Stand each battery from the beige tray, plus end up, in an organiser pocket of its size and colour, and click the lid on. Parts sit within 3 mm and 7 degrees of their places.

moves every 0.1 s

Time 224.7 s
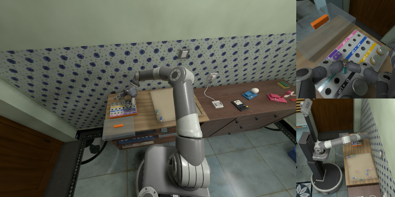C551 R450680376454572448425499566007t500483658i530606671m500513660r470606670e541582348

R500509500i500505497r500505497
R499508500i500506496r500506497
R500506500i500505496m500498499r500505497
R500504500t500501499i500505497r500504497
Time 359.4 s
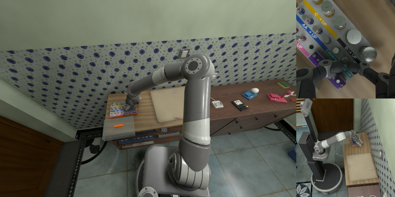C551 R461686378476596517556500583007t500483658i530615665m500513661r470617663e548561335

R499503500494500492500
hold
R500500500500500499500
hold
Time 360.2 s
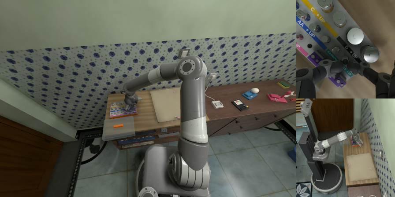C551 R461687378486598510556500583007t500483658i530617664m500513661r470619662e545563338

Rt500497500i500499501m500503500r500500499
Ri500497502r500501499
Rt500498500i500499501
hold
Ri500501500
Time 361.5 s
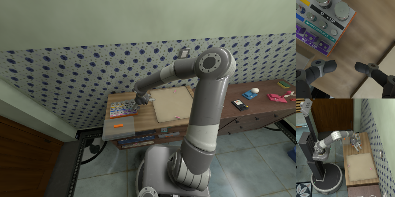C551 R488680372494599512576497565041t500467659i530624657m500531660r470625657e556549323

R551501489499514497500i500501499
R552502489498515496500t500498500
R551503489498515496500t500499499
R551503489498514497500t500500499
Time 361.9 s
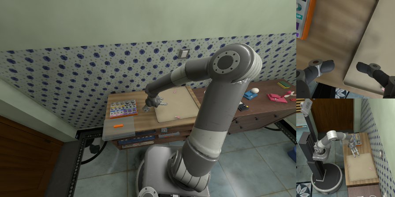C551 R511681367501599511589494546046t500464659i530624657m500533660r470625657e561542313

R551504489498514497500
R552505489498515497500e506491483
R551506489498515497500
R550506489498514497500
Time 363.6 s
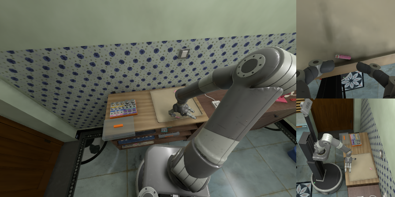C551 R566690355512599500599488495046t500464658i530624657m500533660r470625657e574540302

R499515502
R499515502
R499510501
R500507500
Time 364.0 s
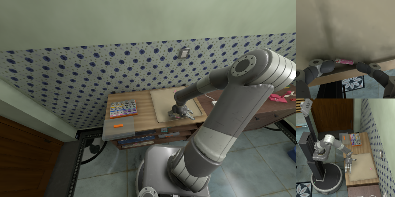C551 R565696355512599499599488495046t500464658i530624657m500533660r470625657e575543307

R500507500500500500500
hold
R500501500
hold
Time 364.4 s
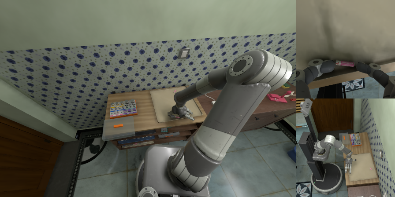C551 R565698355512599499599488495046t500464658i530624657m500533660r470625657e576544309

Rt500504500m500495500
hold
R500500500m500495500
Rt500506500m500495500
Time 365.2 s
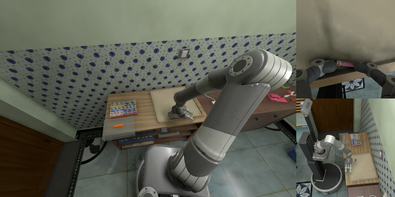C551 R565698356512599499599488495036t500469658i530624657m500528660r470624658e576544309

Rt500502499i500493506r500495504
Ri500492506r500492506
Ri500492506
Rr500493505
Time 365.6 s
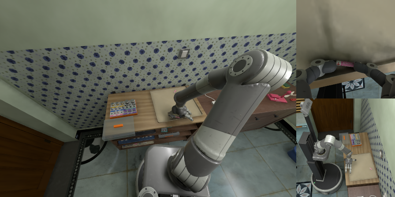C551 R565698356512599499599488495036t500468658i530615665m500528660r470616664e576544309

hold
R498500502
R494499506
R492499509
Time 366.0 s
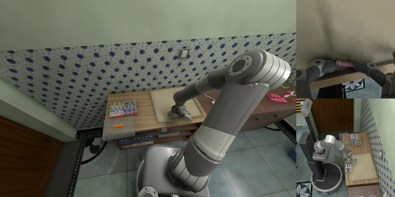C551 R564698356512599499599488495036t500468658i530612667m500528660r470612667e575545310

R492500508
R495501504
hold
R500500500
hold
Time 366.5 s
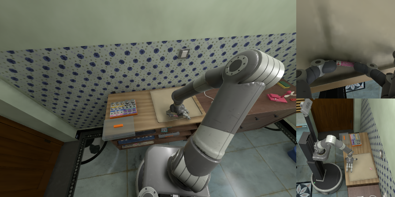C551 R562698359512599499599488495036t500468658i530612667m500528660r470612667e575546312

hold
Rt500501499m500498499
Rt500501500m500499500
Rt500498500m500502500
Rt500497500m500503500
Rt500495500m500504500
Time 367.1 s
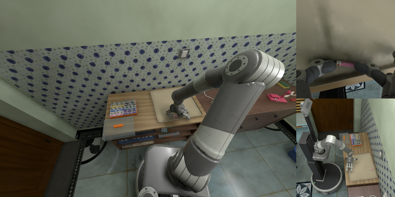C551 R562698359512599499599488495040t500467658i530612667m500530660r470612667e575546312

Ri500504497m500505500r500504497
Rt500498500i500508494r500508494
Ri500510492r500510492
R500494500i500508493r500508494
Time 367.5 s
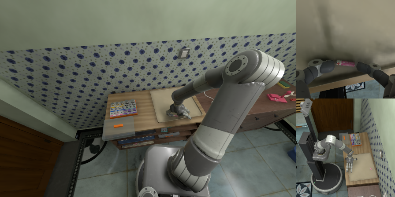C551 R562698359512599499599488495047t500464658i530620661m500534660r470620661e575546311

R500483500500501500500i500506495r500506496
R500479500501505500500
R499484500503511500500r500501499
R499492500504516499500t500507500m500493500
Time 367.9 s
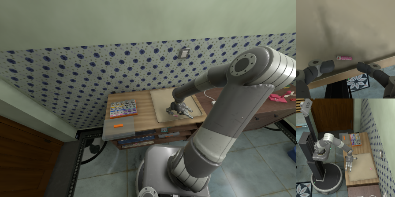C551 R561690359513599501598488483046t500464658i530625657m500534660r470623659e572541306

R499497499504517499500t500511500m500489500
R498498499504517499500t500511500m500488500
R499498500504518498500t500511500m500488500
R498499500504518498500t500509500m500494500
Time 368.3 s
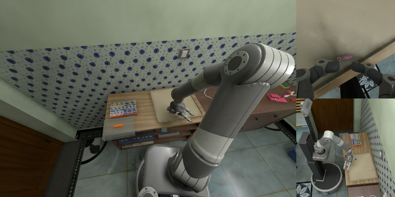C551 R561690359516599503589487456020t500477658i530625657m500520661r470622659e566538305

R498500500504517498500t500499500m500499499
R499499500504517497500t500498499i500498502m500496498r500501499
R499498500504518497500t500500499i500501500m500498500r500502498
R498499500503518497500t500504500
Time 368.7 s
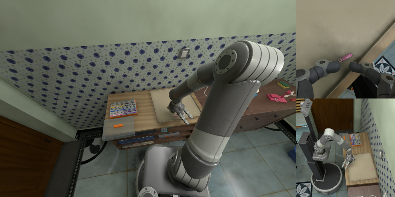C551 R561689359520598504573488433017t500477658i530625657m500517660r470622660e560537306

R498499500503517497500t500502500i500499500m500498500
R498499500503517496500t500504498i500497503m500494497r500500499
R498499499502517496500t500501500i500501499m500499500r500503497
R498499500502518496500t500503499i500502498m500497499r500502498
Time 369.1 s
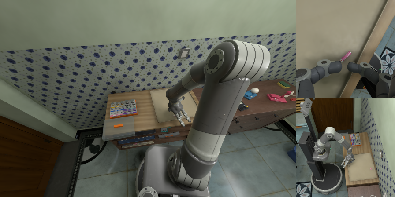C551 R560689359527596502552487415010t500480657i530621660m500514659r470619662e554537308

R499499501502518496500t500501501i500504496m500503502r500505496
R499499501502517495500i500504496m500503501
R498499500501517495500r500505496
R498499500501517495500r500504496
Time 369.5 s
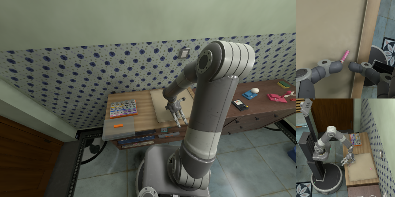C551 R559688359533594496526487404012t500481658i530621660m500516660r470623659e549538311

R499499501501518495500r500502498
R498500500501518496500
R498500501500517496500
R499499501499517495500
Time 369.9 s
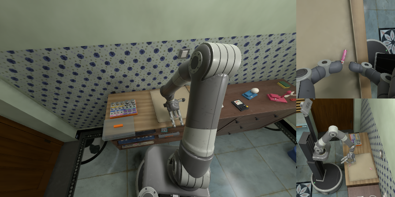C551 R559688359537592488498487401012t500481658i530621660m500517660r470624657e546541315

R499499501499517495500
R498503501500513496500
R500508500500508498500
R500509499500504499500
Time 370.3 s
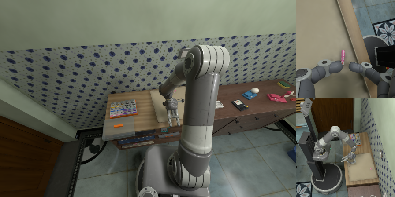C551 R558690359539590480480487403012t500481658i530621660m500517660r470624657e543544319

R500505500
hold
hold
hold
hold
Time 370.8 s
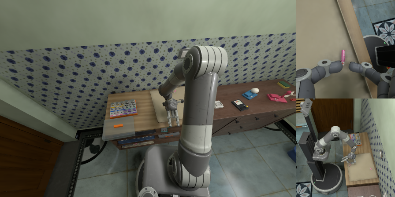C551 R558691359539590480480488403012t500481658i530621660m500517660r470624657e543545320

R500507501
R500514502500501500500
R500515502
R499511500e504508508
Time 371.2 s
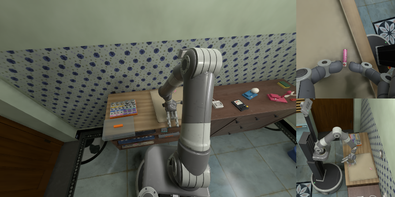C551 R558696359539590480479487403012t500481658i530621660m500517660r470624657e543548324

R500508499e507506506
R501507500e506505505
R500504500e503503503
R499501500
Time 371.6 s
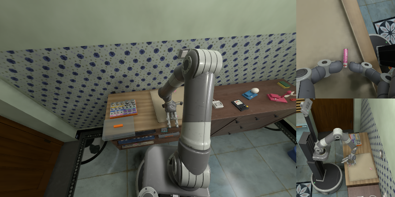C551 R558698359539590480479487403012t500481658i530621660m500517660r470624657e545550326

hold
Rt500504500i500504496m500496500
Rt500505500m500495500
Rt500505500m500495500
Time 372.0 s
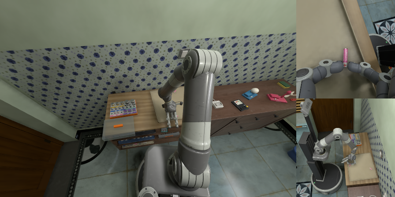C551 R558698359539590480479488403006t500484658i530620661m500513660r470624657e545550326

Rt500504500i500504496m500495500
Rt500504500m500495500
Rt500500499i500504497m500498498r500499501
Ri500502498r500496504
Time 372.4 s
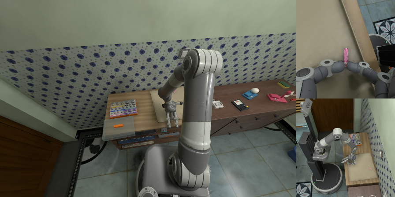C551 R558698359539590480479488403003t500486659i530622660m500512661r470624657e545550326

Ri500500499r500495505
Ri500498501
Rt500501499i500495504m500498500r500498501
hold
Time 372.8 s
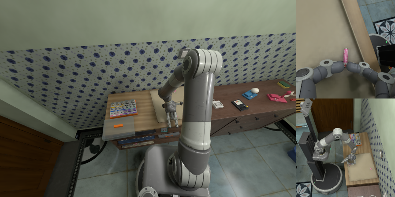C551 R558698359539590480479488403003t500485658i530618662m500512660r470617664e545550326

Ri500496503r500502499
R500499500t500502499i500497502m500498499
R500497500i500497502r500503498
R497491500500497501500r500499500
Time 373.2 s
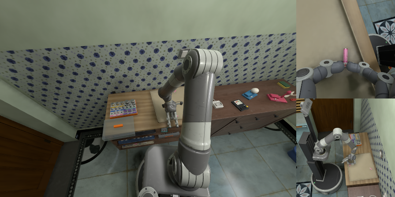C551 R558697359539590480480487403003t500485658i530614665m500511660r470619662e545550326

R492485500500493502500
R486486499501488503500i500499501r500499500
R482491499501484505500
R481494499500483505500
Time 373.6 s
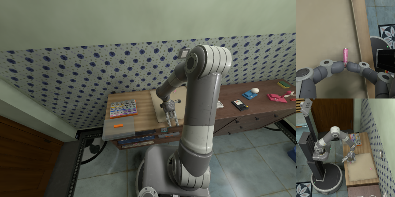C551 R551692359536592489500488401003t500485658i530613666m500511660r470612668e545544320

R481494500500482505500
R480494500500482505500
R480494499500483506500
R480494500499483506500
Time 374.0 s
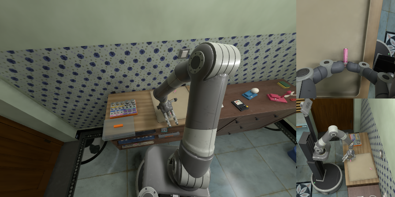C551 R542690359531595498528489405003t500485658i530613666m500511660r470612668e545541315

R481494500499482505500
R481494500499482505500
R481494500498483505500
R481494501497483505500
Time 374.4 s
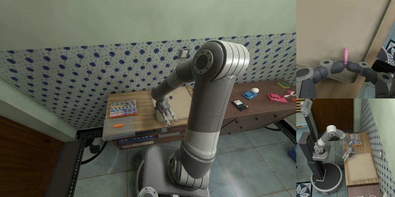C551 R535687360525597503551489414003t500485658i530613666m500511660r470612668e547538311

R480494501497482505500
R480494500497482505500
R481494500497483505500
R481495501497483505500
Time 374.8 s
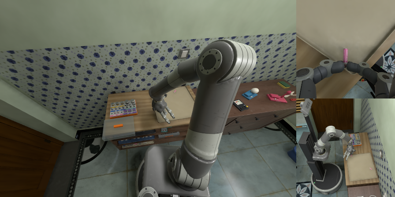C551 R526685360517598504573490432003t500485658i530613666m500511660r470612668e549538310

R480495501496482504500
R480495501496482503500
R480495501496483504500
R481495501496483504500
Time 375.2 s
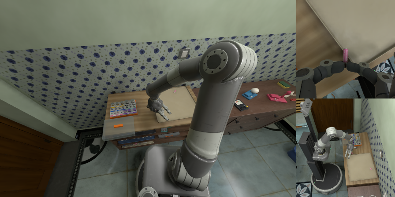C551 R516682360510599501590491458003t500485658i530613666m500511660r470612668e553539311

R481495500495482503500
R480496501495482502500
R480496501495483502500
R480496501495483502500e507512514
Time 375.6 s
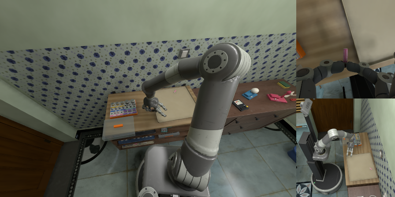C551 R507680360508600496599492485003t500485658i530613666m500511660r470612668e555542315

R480496501495482501500e512517518
R480496501495482501500e509517519
R480496501495483501500e502515517
R479496501495483500500
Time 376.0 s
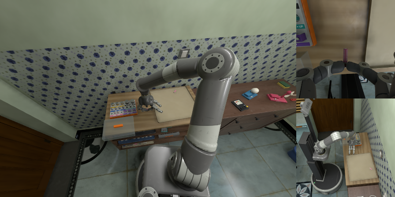C551 R498678361508599491599493513003t500485658i530613666m500511660r470612668e558549323

R479497501495483500500
R479497501495482500500
R480497501495482499500
R480497501495482498500
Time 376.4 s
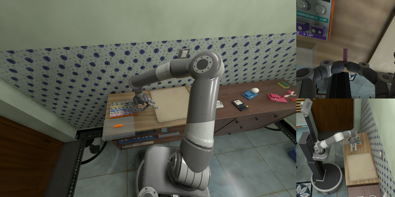C551 R489677361513598486591494540003t500485658i530613666m500511660r470612668e554555330

R479498501495482498500
R479498500496483498500
R479498500496483498500
R479498500496482498500
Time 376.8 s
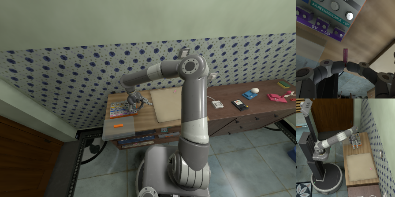C551 R479676361520597483577495564003t500485658i530613666m500511660r470612668e546562336

R479498501496482497500
R479498501496483496500
R479499500496483496500
R479499500497482496500
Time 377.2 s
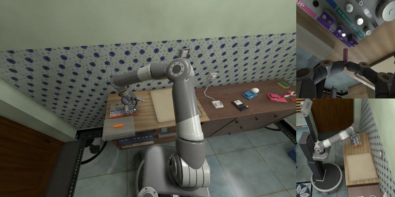C551 R470675362530594484556496582003t500485658i530613666m500512660r470612668e535568340

R479499500497482496500m500497498r500506495
R479499500498482496500
R479499500498482496500
R480499499498483496500
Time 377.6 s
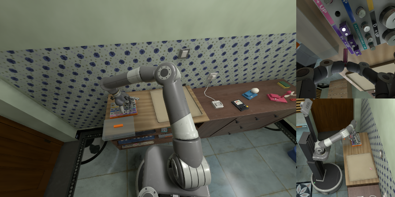C551 R461674362540591490531497595003t500485658i530613666m500511660r470612668e523573342

R480499499498483496500
R479500500499482495500
R479500500500482495500
R479500499500482495500
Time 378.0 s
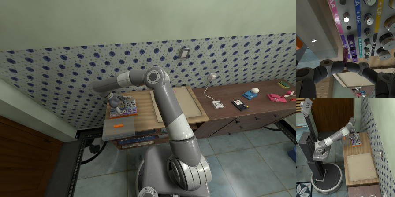C551 R452674362548588500504497600003t500485658i530613666m500511660r470612667e511578341

R480500499500482495500
R480499499500482495500e478512496
R480500499500482495500
R480500499501482495500
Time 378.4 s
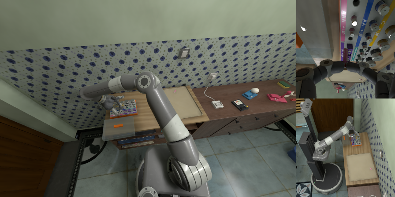C551 R443674362553584514477499597003t500485658i530613666m500511660r470612667e500583339

R480500499502482495500
R480499498502482496500
R480500498502482496500
R481500499502482495500
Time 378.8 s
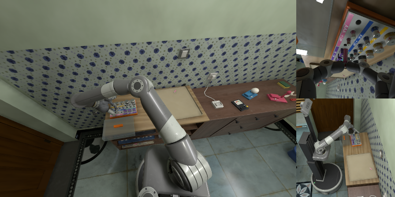C551 R434674362552579531451499587003t500485658i530613666m500511660r470612667e492586335

R480500499502482495500
R480500499503482496500
R482500499503483497500
R482500498503483497500
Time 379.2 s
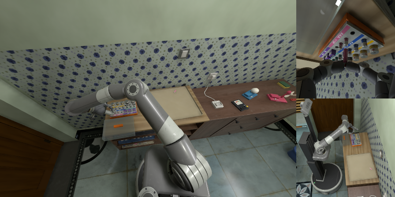C551 R425674362547575547429500571003t500485658i530613666m500511660r470612667e487589333

R483503499503484497500
R489510499503489498500
R495516499502495499500
R499511500501498500500
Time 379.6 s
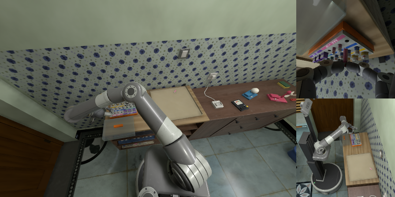C551 R421678362542572555420500561003t500485658i530613666m500511660r470612667e484593332

R500504500
hold
hold
R500504501t500501500r500506495
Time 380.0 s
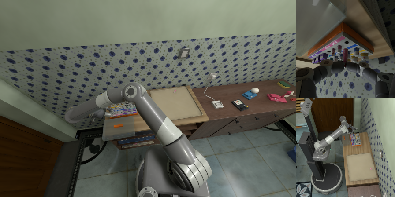C551 R421679362542572556420500560003t500485658i530613666m500511660r470612667e484594333

R500507501i500501500r500507495
R500508501i500501499
R499507501i500501499m500498499r500506495
R500506501i500504497r500504496
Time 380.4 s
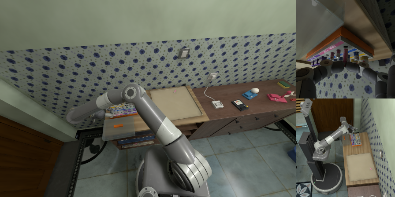C551 R421682362542572556420500560003t500485658i530611668m500511660r470616664e483596333

R500505500i500508494
R501503500502499498500r500505496
R501501501504499496500
R499501500505500496500i500502498
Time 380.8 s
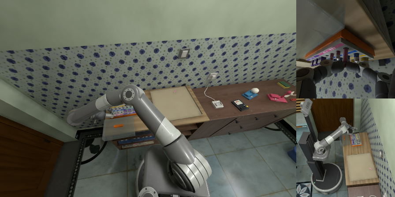C551 R421684363544568559420500560003t500485658i530619662m500511660r470618663e481597332

R498502498504500498500
R498502497498500502500
R499500497491500507500e516501514
R499499498487500509500
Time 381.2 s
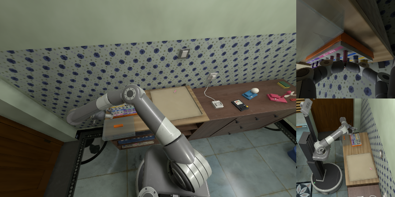C551 R420684361540574554420500560003t500485658i530616664m500511660r470619662e482598333

R499499497487500510500
R498500497487500510500
R498500498487500509500
R499500499487500509500
